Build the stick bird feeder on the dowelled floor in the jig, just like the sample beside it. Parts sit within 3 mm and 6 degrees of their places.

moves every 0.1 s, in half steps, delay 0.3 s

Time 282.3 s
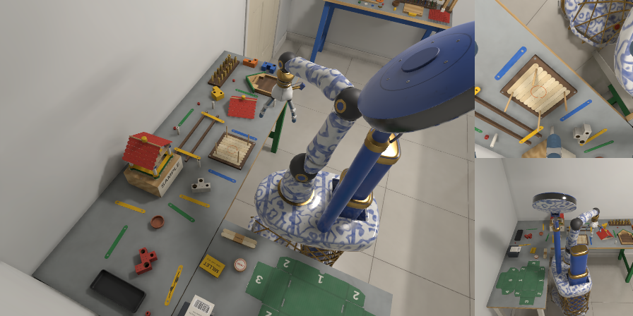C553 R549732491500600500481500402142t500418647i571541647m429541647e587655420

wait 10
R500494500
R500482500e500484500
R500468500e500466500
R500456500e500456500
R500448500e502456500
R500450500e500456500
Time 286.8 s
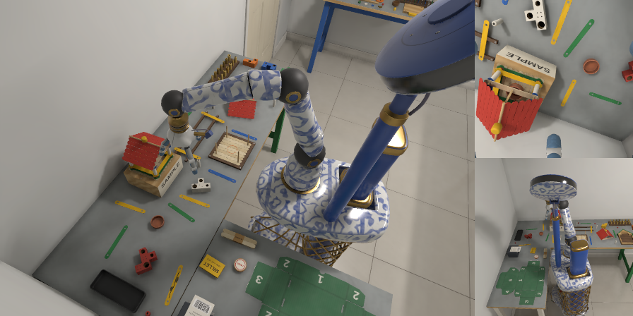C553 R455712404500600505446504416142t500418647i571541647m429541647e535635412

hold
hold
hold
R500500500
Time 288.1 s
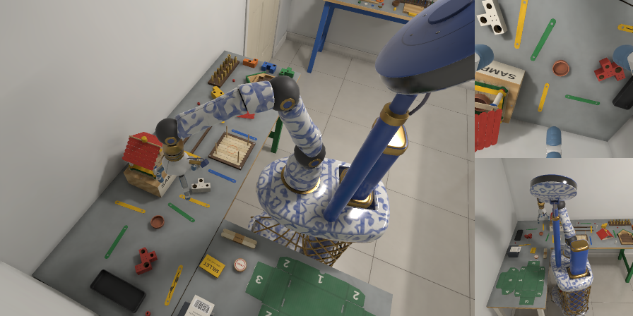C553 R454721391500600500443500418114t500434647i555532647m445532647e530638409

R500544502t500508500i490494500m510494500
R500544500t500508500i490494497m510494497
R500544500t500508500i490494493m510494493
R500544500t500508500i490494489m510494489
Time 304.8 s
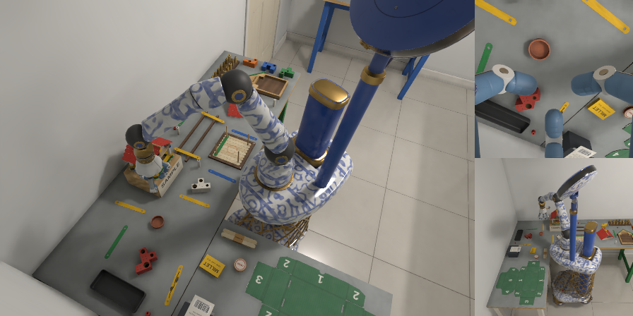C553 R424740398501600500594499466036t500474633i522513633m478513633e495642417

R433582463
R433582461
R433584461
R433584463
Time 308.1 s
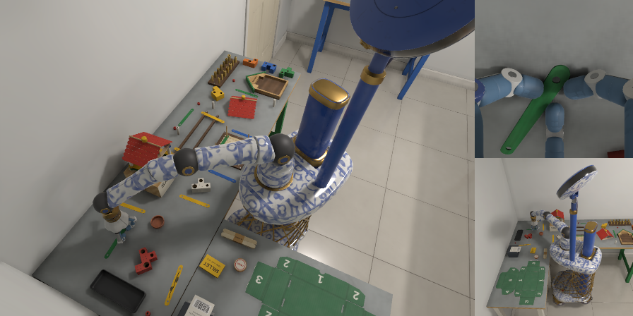C553 R387799377500600500593500464020t500480633i515509633m486509633e459707401

Rt500504499
R502500500i497497499m500498499
R502494500i499497499m500497499
R502476500
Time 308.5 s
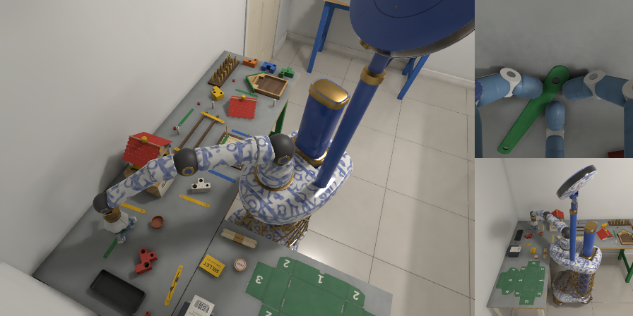C553 R387799377500600500593500464019t500480632i514509632m488509632e459707401

R504450500500496500500
R526438496500492500500
R564446487500488500500
R594460481500486500500
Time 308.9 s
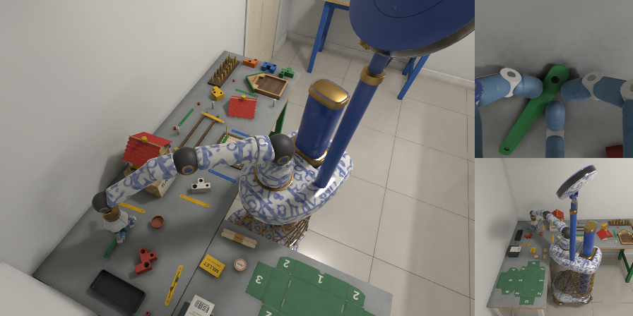C553 R387796377500600500593500465018t500480633i513509631m488508632e459705401

R608476480500486498500t500504497i500497499m499497500
R612486480500486498500
R614488480500484498500
R614488478502484498500
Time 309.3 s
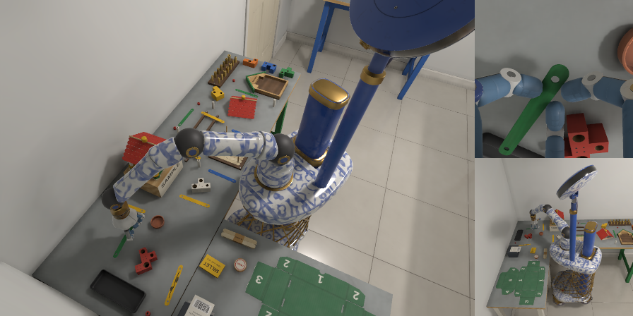C553 R404786374499600500597501474018t500480633i513508631m488508632e467678402

R612490478502486498500e550440481
R612490478500486498500e550446481
R612488478500486498500
R612488480500486498500
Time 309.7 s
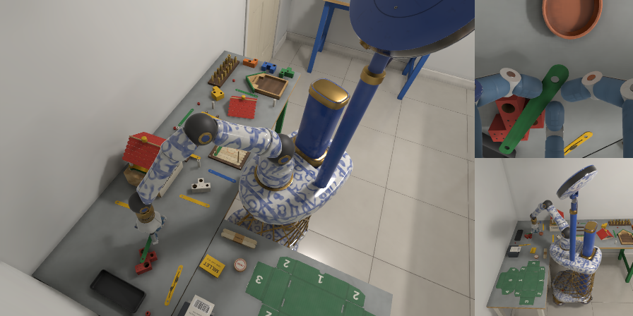C553 R425784370499600500599501484018t500480633i513508631m488508632e474665400

R610490478500484498500
R610490478502484498500
R612490478502486498500
R612490478500486498500
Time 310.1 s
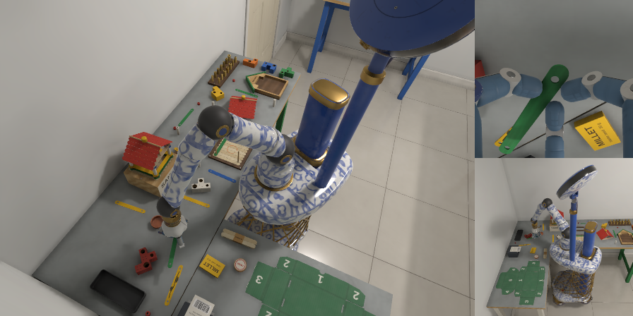C553 R449781365499600499600501494018t500480633i513508631m488508632e485654397

R612488480500484498500
R610488480500484498500i501497500
R612490480500486498500
R610490478500486498500
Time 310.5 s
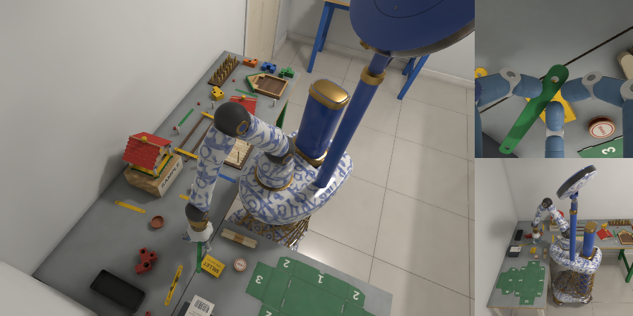C553 R476779360499600500600501507018t500480633i513508631m488508632e500645392

R612490478502486498500t500504498i498499499m502498499
R612490478502486498500
R612488480500486498500
R610488480500484498500
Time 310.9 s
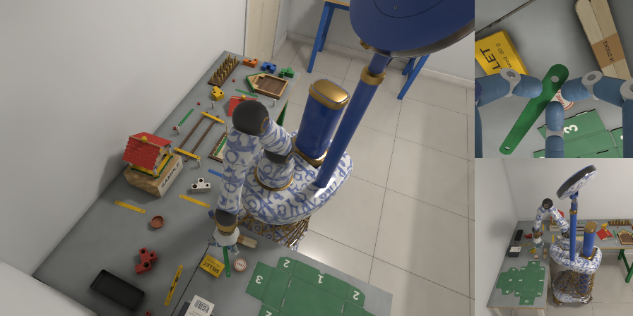C553 R499776355499600500598501517018t500480633i513508632m488508632e512640388

R612490480500484498500e560492487
R612490480500486498500
R612488478500486498500
R610488478500486498500
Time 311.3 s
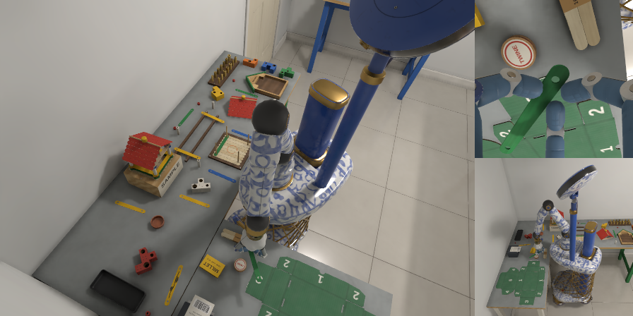C553 R520774351499600500596501527017t500480633i512509631m488509632e522638386

R610490478500484498500
R600492483500486498500
R578492487500490498500
R550494491500494498500i500497499m501497498
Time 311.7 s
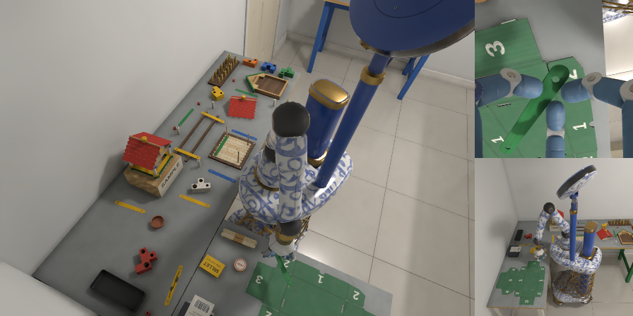C553 R546772345499600500592500538017t500480633i512509631m488509632e536638383

R522498496
hold
Ri499498499m501498499
hold
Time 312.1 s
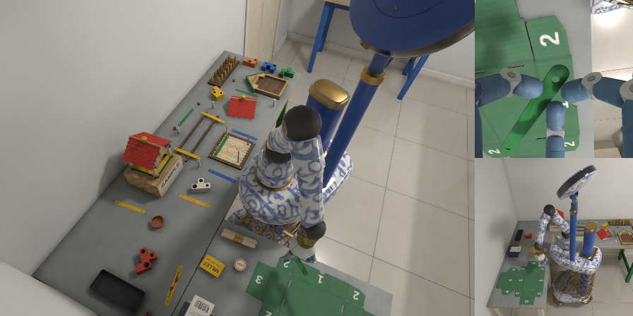C553 R558771343500600500590500543017t500480633i513508631m488508632e541638382

B499500498
B495500491
B490500480
B485499469
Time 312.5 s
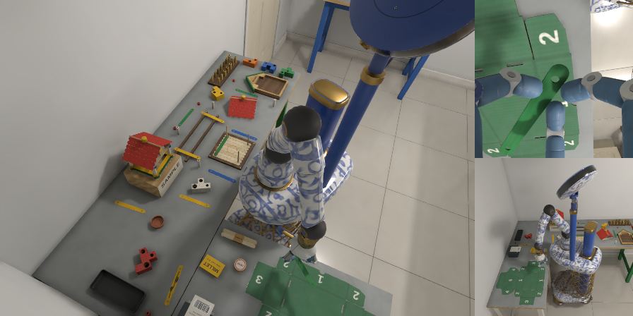C553 R558771343500600500590500543017t500480633i513508631m488508631e541638382

B481499459
B476500450
B472500441
B469500434
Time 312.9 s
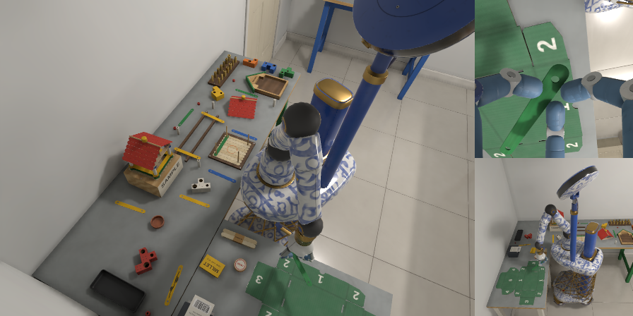C553 R556771346500600500593500537017t500480633i513508631m488508631e541638385

B466500428
B464501424
B462501421
B461501419
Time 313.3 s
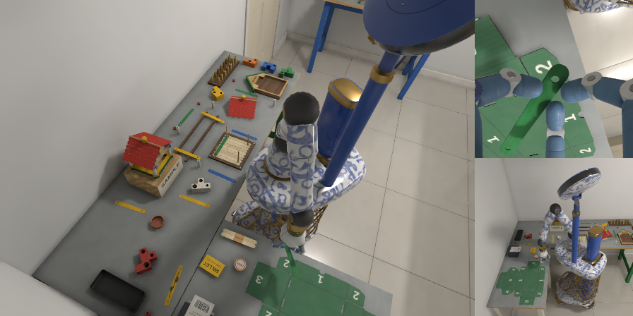C553 R549771356500600500599500517017t500480633i513508631m488508631e543638398

B461500419
B462500420
B464501423
B465501427
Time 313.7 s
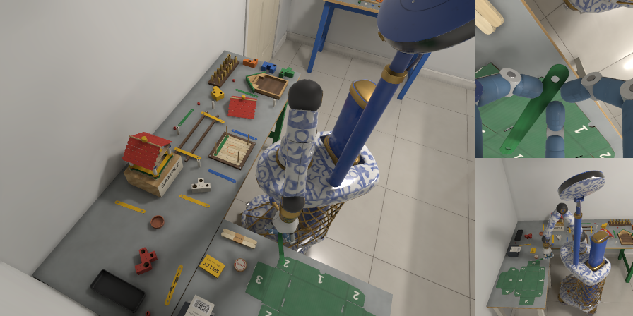C553 R545771367500600500600500496017t500480633i513508631m488508631e547638408

B468500433
B471500440
B475500448
B479500456
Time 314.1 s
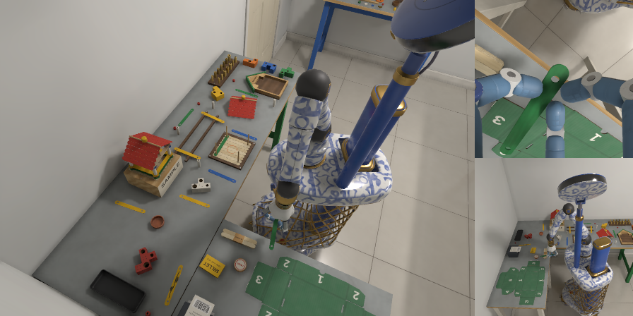C553 R543771379500600500596500474017t500480633i513508631m488508631e554638419

B484500466
B489500477
B495499488
B499497496
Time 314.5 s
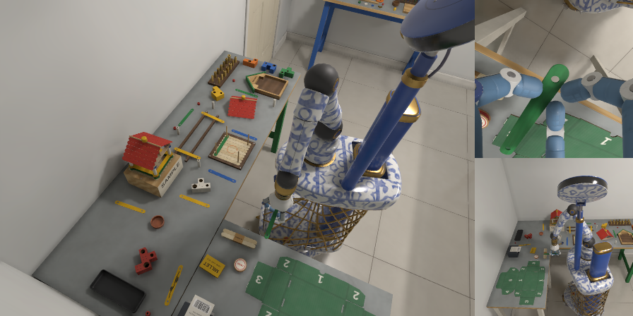C553 R543771388500600500591500459017t500480633i513508631m488508631e562638426

B503492500
B508483501
B512473500
B515464500
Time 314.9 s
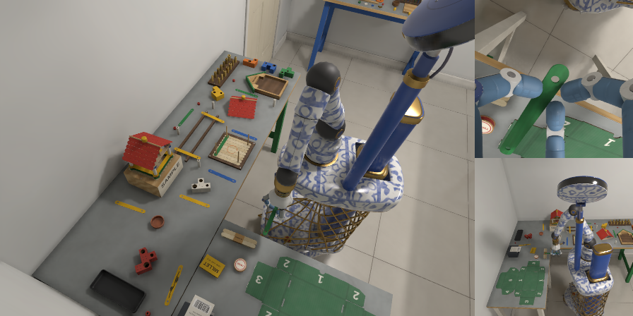C553 R543771390500600500590500457017t500480633i513508631m488508631e563638428

B517457500
B520450500
B523444500
B525440500
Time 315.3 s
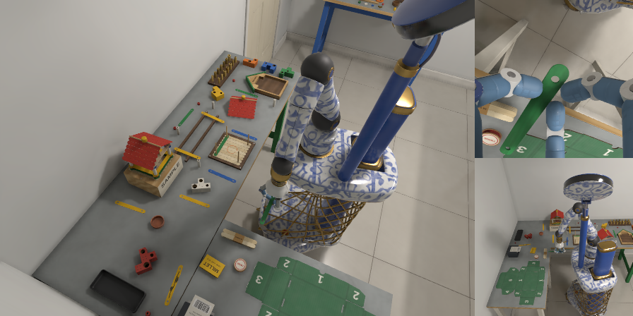C553 R541771403500600500590500457017t500480633i513508631m488508631e560638439

B526437500
B527436500
B527436500
B526437500
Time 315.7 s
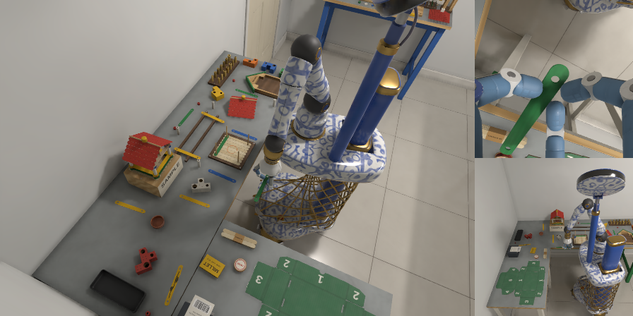C553 R535771433500600500590500457017t500480633i513508631m488508631e554638470

B525439500
B523444500
B521449500
B518456500
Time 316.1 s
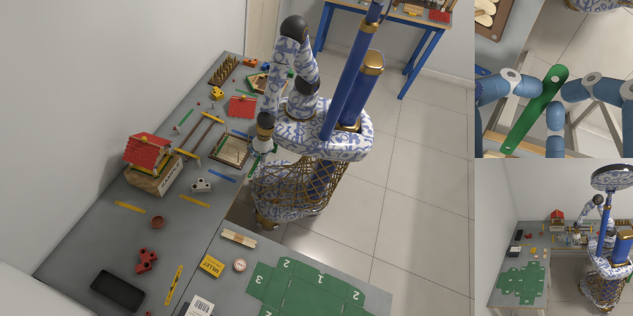C553 R529771461500600500590500457017t500480633i513508631m488508631e548638499

B515463500
B512472500
B508481500
B504490500
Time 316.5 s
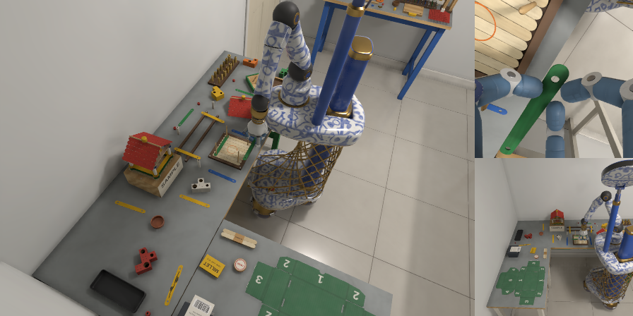C553 R524771482500600500590500457017t500480633i513508631m488508631e543638519

hold
hold
hold
hold
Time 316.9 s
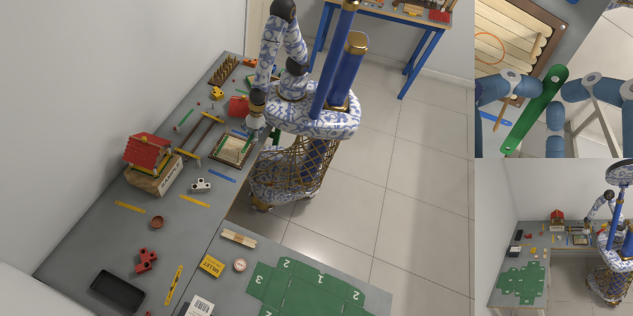C553 R523771488500600500590500457017t500480633i513508631m488508631e542638525

R498500502
R490502506
R482504510
R478506512
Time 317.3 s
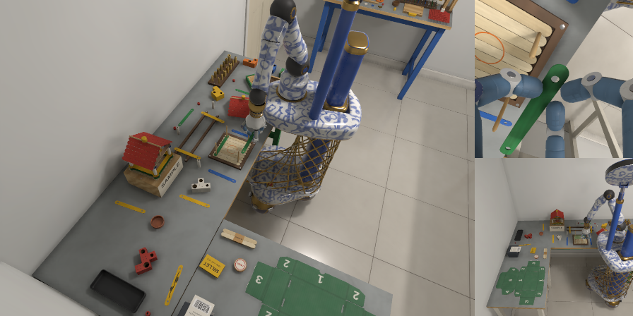C553 R523771487500600500590500457017t500480633i513508631m488508631e542638525

R480506512498498500500
R484506508
R488506506
R494508502
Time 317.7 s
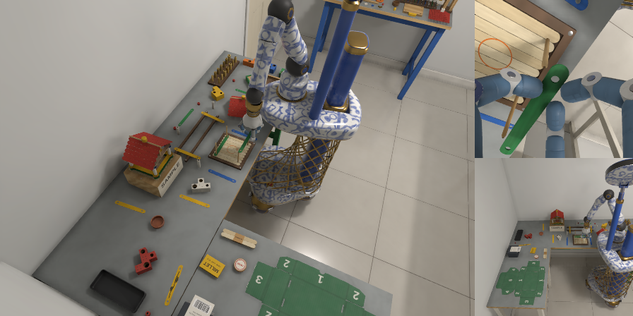C553 R520772489500600500590499457017t500480633i513508631m488508631e540639526

R498510502
R500512502
R500514500
R500524500
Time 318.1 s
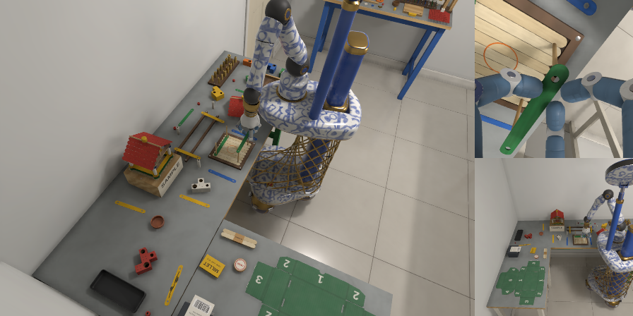C553 R518774490500600499591499458017t500480633i513508631m488508631e538640526

R500538500
R500550500
R500556500
R502556500
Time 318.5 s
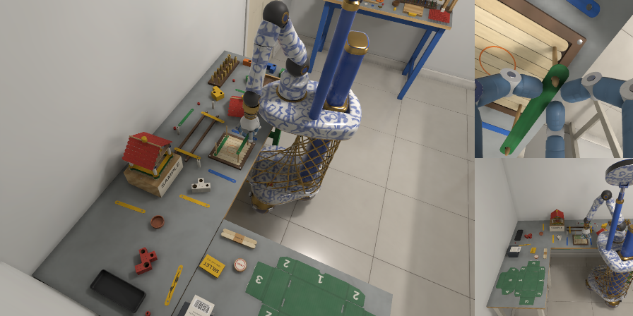C553 R518779490500600499591499458017t500480633i513508631m489509631e535643522

R502552500
R500542500
R500530500
R500514502
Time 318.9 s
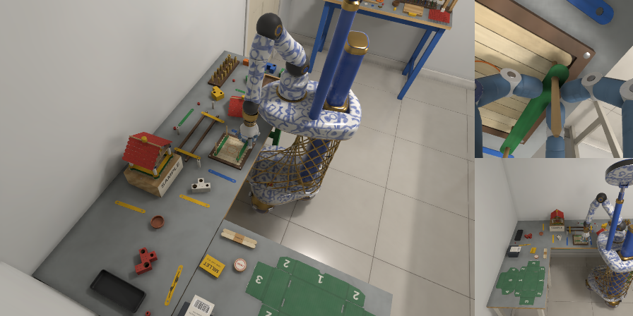C553 R518791490501600499591499458017t500480633i512508631m489509631e529651513

R500504500
hold
hold
R500498500t500503498i499499499
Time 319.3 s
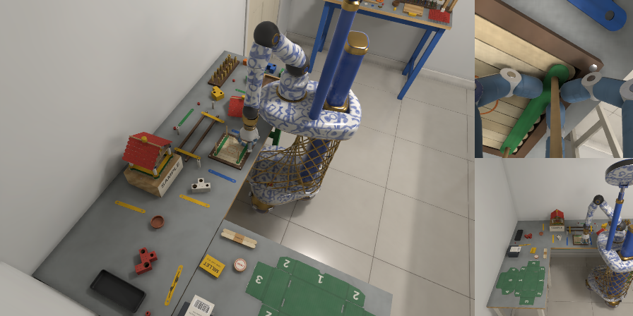C553 R518795490500600499591499458017t500480633i512508631m489509631e528654510

R500496500t500501500i500499500m500499500
Rt500499500i501500500m499500500
R500492502t500498500i502501500m499501500
R500468502t500497500m498501500
R500440500t500494500i507504501m492504501
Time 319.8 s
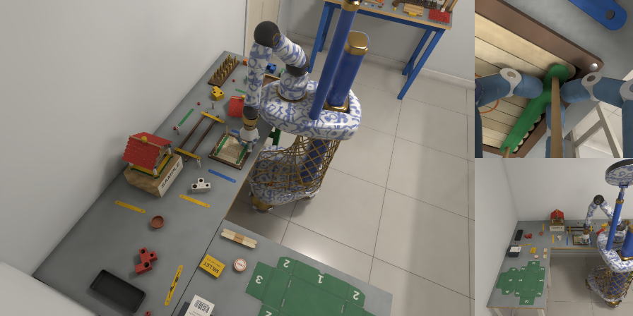C553 R518795490500600499591499458017t500480633i513508631m488508631e528654510

R500416500i508504501m491504501
R500406502500502500500i507503501m492503501
R496418502500510500500t500500499
R488440502500522498500
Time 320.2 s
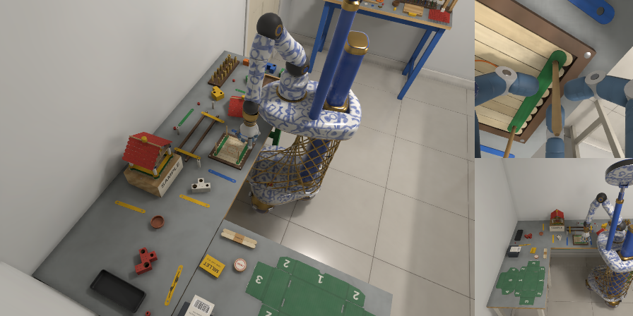C553 R518784490500600499591500458030t500474633i518512632m482511632e532646519

R464456507500542498500
R440468513500560498500e504494512
R422490517500572498500
R412508517500578498500
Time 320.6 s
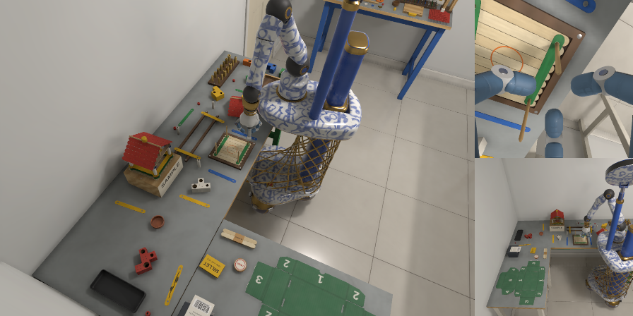C553 R516770491500600499585499447036t500474632i522513632m478513633e539639528

R408518519502580498500
R410518519502580500500
R410518521500580502500
R410518525500578502500
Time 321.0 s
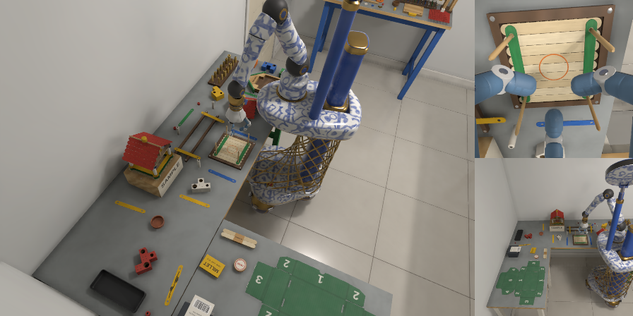C553 R496770495501600499539499408036t500474632i522513632m478513633e533642528

R412518531500578500500
R414518535500580500500
R417518539500580500500
R417518541500580502500
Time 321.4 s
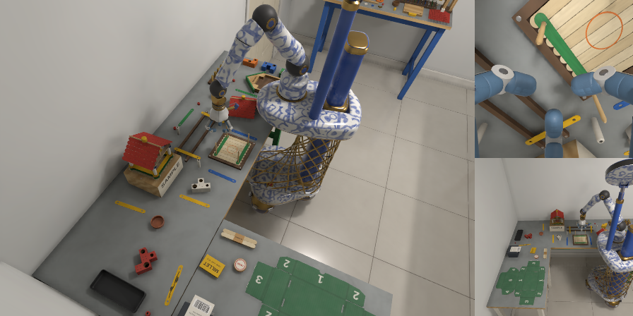C553 R480773500500600499488499401036t500474632i522513632m478513633e526647526

R419518545500580502500
R423518547500578500500e464542491
R425518553500578500500
R425518555502580500500
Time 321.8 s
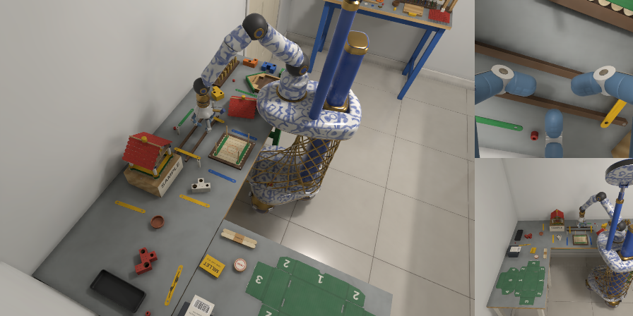C553 R460777510500600499429500430036t500474632i522513632m478513633e515657525

R427518559502580502500
R429518559500578502500
R431518557500578502500
R433518557500576500500
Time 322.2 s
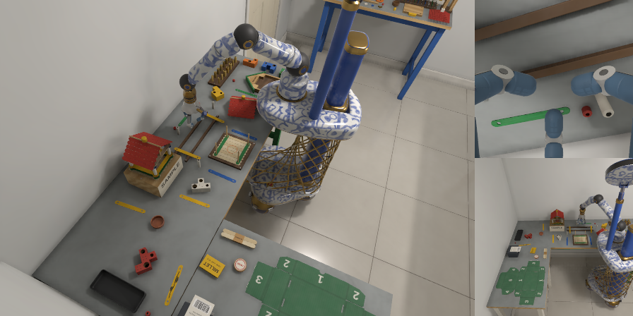C553 R446781520501600500403501474036t500474632i522513632m478513633e509664524

R445514547500562500500
R459510537500546502500
R478504518500524502500
R494502506
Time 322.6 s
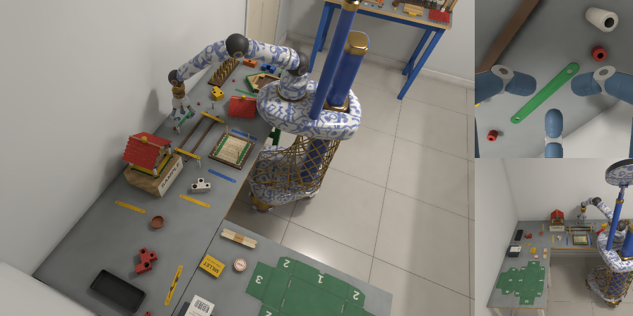C553 R430785533501600500406501534036t500474632i522513632m478513633e499679528

hold
hold
hold
hold
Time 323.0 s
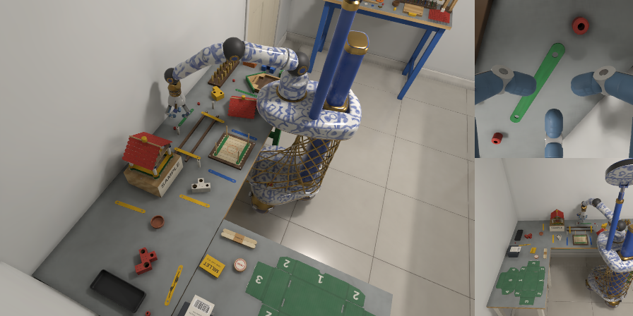C553 R427786536500600500410500544036t500474632i522513632m478513633e497682529

R506512512
R512528526500502500500
R516540534
R518542534
R512540522
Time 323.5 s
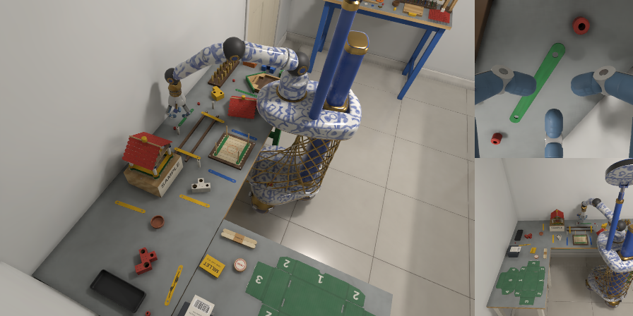C553 R428787537500600500410500544036t500474632i522513632m478513633e497682529

R504536508
R502526502
R500516500
R500508500
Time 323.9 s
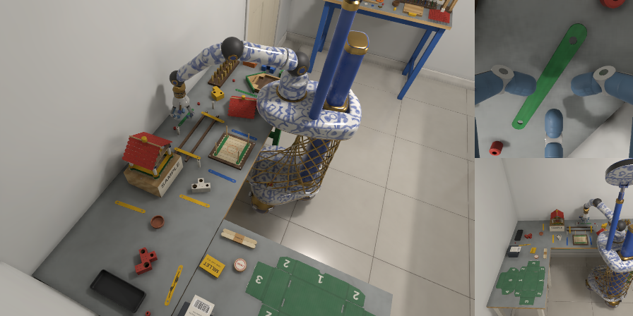C553 R431796543500600500410500544036t500474632i522513632m478513633e495685532

hold
hold
Rt500506501i496498501m504498501
hold
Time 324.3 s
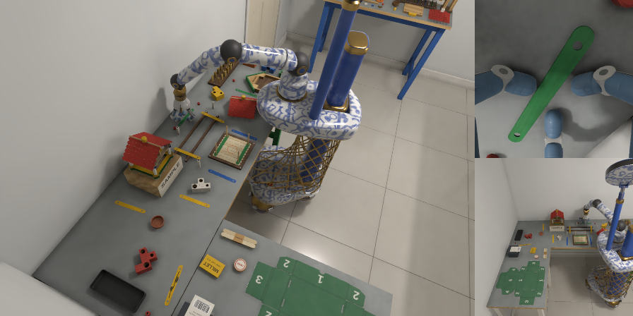C553 R431799543500600500410500544035t500474632i522513632m478512632e495687532

Rt500505500i496498500
Rt500503500i496497500m504498500
Rt500503500i496497500m504498500
Rt500503500i496498500m504498500
Rt500498500i501500500m504497500
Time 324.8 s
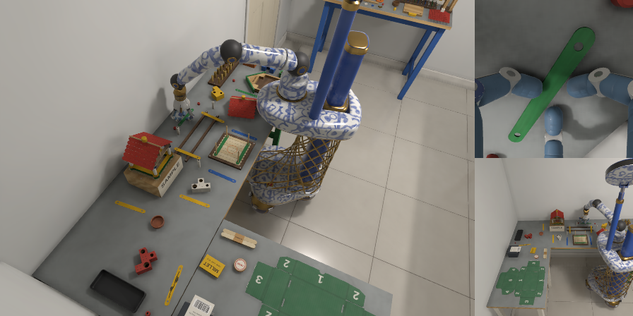C553 R431799543500600500410500544026t500480633i518511633m481511632e495687532

Rm504497500
Rt500500499i500499500m500499500
Rt500503499i496498498m500499499
Rt500504499i495497498m501499499
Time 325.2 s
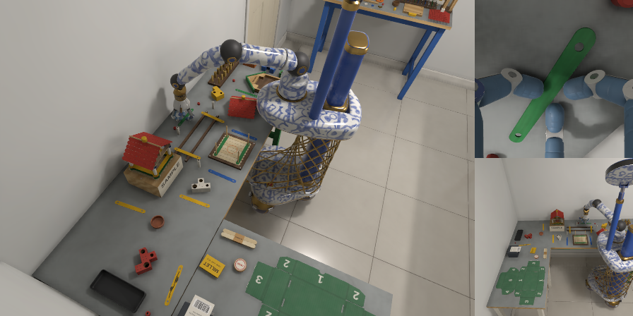C553 R431799543500600500410500544021t500480633i516510633m486509632e495687532

hold
R500498500i498497499m501498499
R500492500
R500476500500496500500m501497499
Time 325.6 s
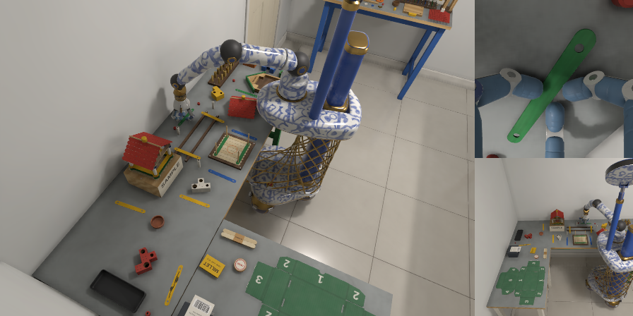C553 R431799543500600500410500544019t500480632i513509632m487509632e495687532

R500454500500490500500
R504430498500480500500
R510408496500464500500
R532408486500454500500e542424493
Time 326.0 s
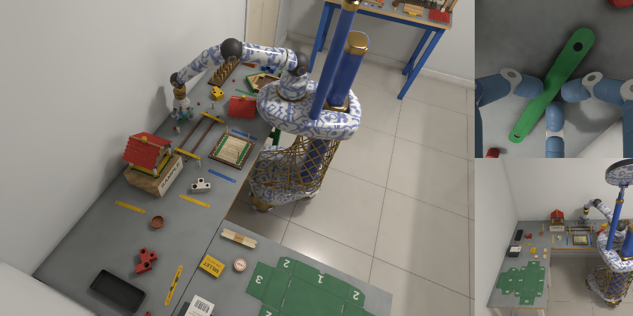C553 R431794543500600500409500541018t500480633i513509632m487509632e496683532

R560428471502452500500
R581452457502452500500
R593472451500452500500
R599484451500450498500
